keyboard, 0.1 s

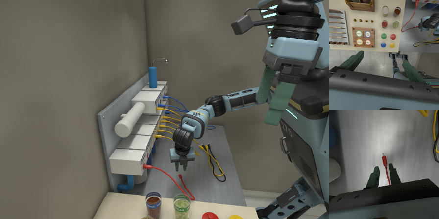R 63 613 729, -3 98 21, 99 0 11, 26. L 193 132 331, -13 99 4, 32 0 95, 110. Base. Camera 693, -1 38 93, 100 3 0

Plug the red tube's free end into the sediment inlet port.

R> f13 w1
